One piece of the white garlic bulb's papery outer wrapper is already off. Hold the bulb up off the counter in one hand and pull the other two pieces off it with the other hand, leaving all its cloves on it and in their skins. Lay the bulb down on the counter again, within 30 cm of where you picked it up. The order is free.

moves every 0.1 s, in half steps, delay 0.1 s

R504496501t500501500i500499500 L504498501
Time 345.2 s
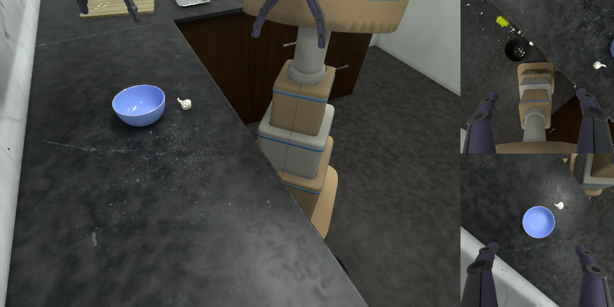C547 R430563422500600500592500462126t500426646i500574647e444479476 L532571405500600500407500538126t500575646i500426647e584489391

R504494501t500512500i500488500
R503492503
R503490503t500510499i500490499
Rt500507499i500490499
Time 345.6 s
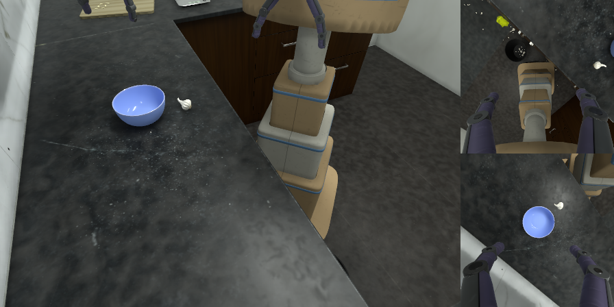C547 R430562422500600500592500462109t500437646i500562647e445479476 L532571405500600500407500538126t500575646i500426647e584489391

Rt500506500i500489500
Rt500505500i500488500
Rt500506500i500488500
Rt500507500i500488500
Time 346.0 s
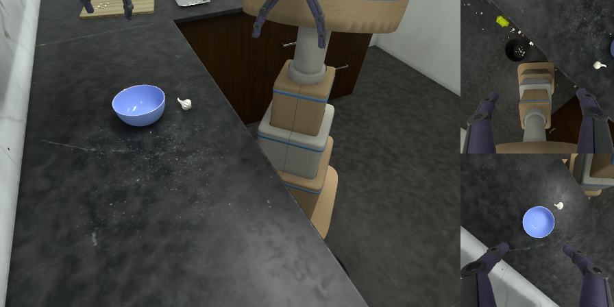C547 R430562422500600500592500462088t500445646i500549647e445479476 L532571405500600500407500538126t500575646i500426647e584489391

Rt500508500i500488500
R506494502t500508500i500488500
Rt500508500i500488500
R505496503t500508500i500495500
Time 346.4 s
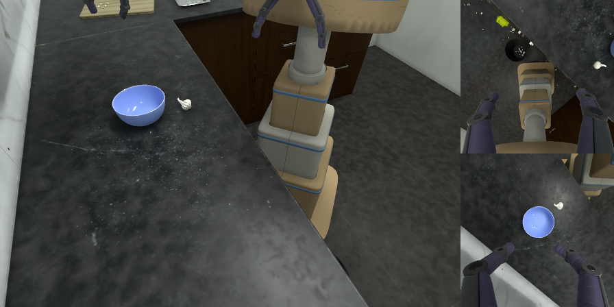C547 R431561422500600500592500462064t500454646i500535647e445479476 L532571405500600500407500538126t500575646i500426647e584489391

Rt500509500i500495500
Rt500512500i500496500
R504496501t500504500i500499500
R501496502t500506499i500488498
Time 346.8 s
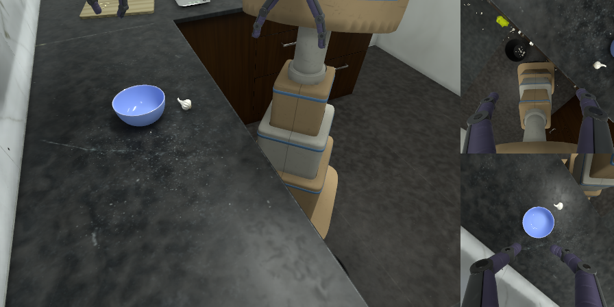C547 R431561423500600500592500462045t500467646i500529647e445479476 L532571405500600500407500538126t500575646i500426647e584489391

R494494509498502501500t500504500i500499500
R485492519497504503500t500507499i500491498
R476492529497506503500t500502501i500504501
R467492537495508505500e495500534
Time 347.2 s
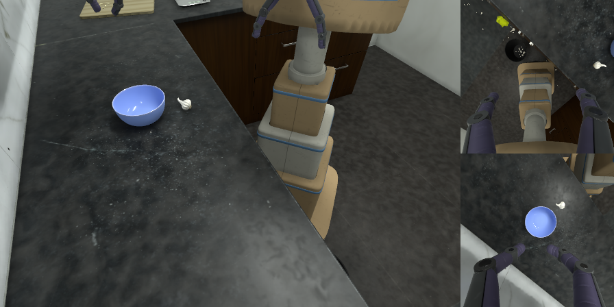C547 R428561425499600499592501460033t500472645i500522646e444479478 L532571405500600500407500538126t500575646i500426647e584489391

R460494547493508504500e494500546
R456496556493510504500e491504556
R446504568491512504500e489512565
R501502498502498499500
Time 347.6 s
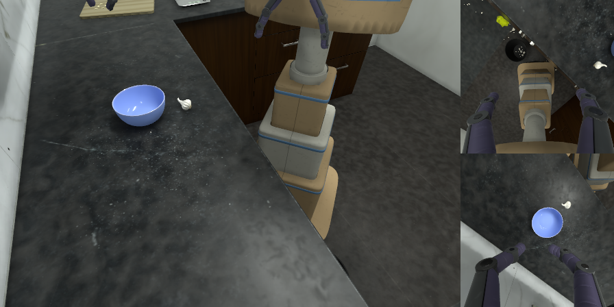C547 R424560431496600496590501457038t500472646i500527647e443479486 L533571404500600501407500538126t500575646i500426647e584489392

L498498501
R501502498
R500500500
L500498500
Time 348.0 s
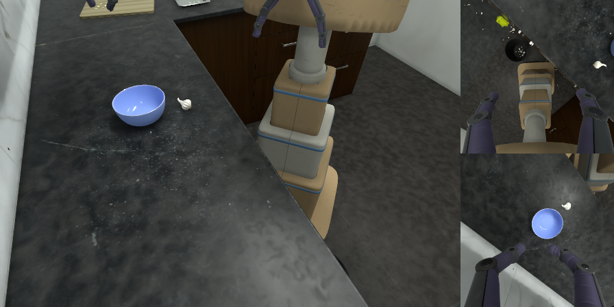C547 R423560431497600497590501457039t500472646i500527647e443479485 L532571405500600500408500538126t500575646i500426647e583489392

R507502504500496500500
R520508510498486501500 L500498500
R538512519498476501500
R557516528497466503500
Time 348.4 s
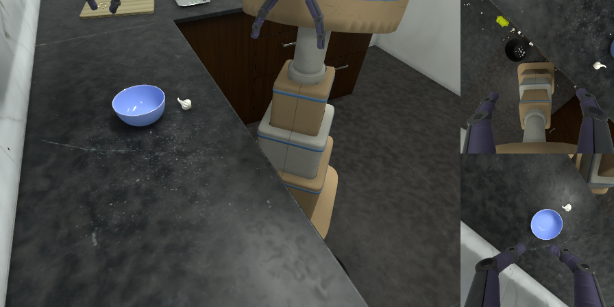C547 R425562432497600496593501464039t500472647i500527647e443479486 L531571404500600501407500538126t500575646i500426647e583489392

R566520532497460503500
R570526533498456501500
R562526531498460501500
R555522527498464501500
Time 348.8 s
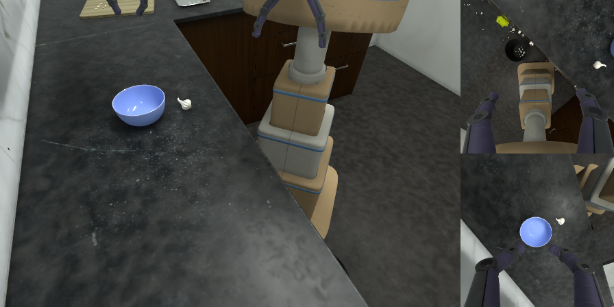C547 R438568438496600493600503492039t500472647i500527647e441481495 L532571405500600500407500538126t500575646i500426647e584489391

R538514519500476500500
R520504510
hold
R502496501500500500500 L504498501
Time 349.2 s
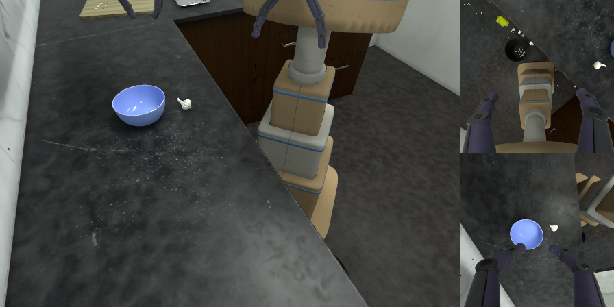C547 R444571441497600492600504506039t500472646i500527647e440483499 L532571405500600500407500538126t500575646i500426647e584489391

hold
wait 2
R501498504
R496500507498502499500
R491502512496504499500
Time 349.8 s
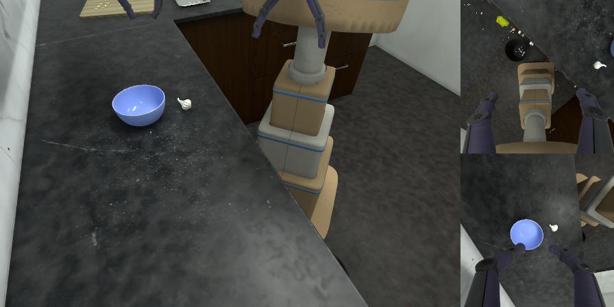C547 R444571442497600492600504506039t500472646i500527647e440483499 L532571405500600500407500538126t500575646i500426647e584489391

R485504517494504498500e494518529
R484508521492504498500e496520536
R486514523491504495500e493528542
R487520524491504495500e489536542
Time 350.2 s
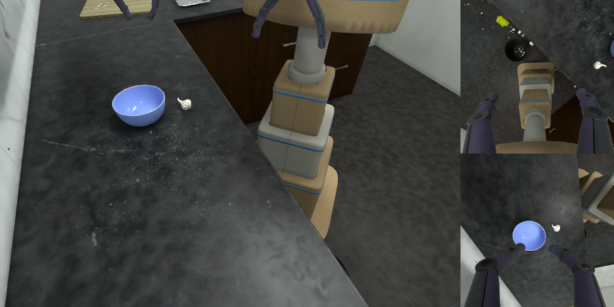C547 R440573445499599487600502503039t500472647i500527647e439487505 L532571405500600500407500538126t500575646i500426647e584489391

R492526523489504493500e489544542
R499534518490500491500e487552540
R508542515488496491500e486562538
R519548507488492491500e483570531
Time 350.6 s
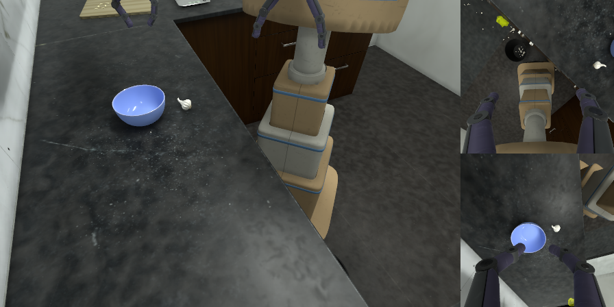C547 R439580449505598479600495502039t500472647i500527647e437496515 L532571405500600500407500538126t500575646i500426647e584489391

R530548498489488489500e483572518
R540550488489482489500e481574507
R551552479488476491500e479578492
R562550471488470493500e479578480
